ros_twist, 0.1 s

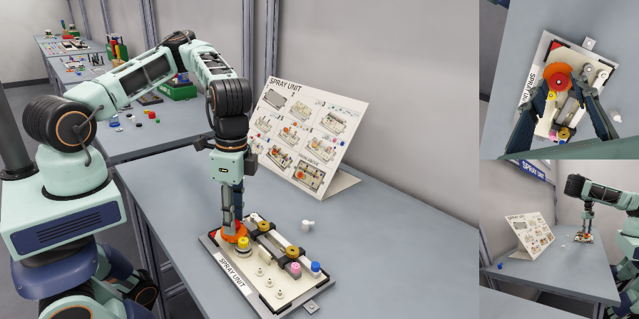R 299 -248 84, 0 0 -100, 78 62 0, 43. Base. Camera 15 -713 525, 48 74 -47, 84 -55 -1

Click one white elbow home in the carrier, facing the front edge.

twist: {linear: {x: -0.007, y: 0.003, z: 0.018}, angular: {x: 0.00, y: 0.00, z: 0.00}}
gripper: {position: 0.043}
cmd_vel: {linear: {x: 0.000, y: 0.000}, angular: {z: 0.00}}
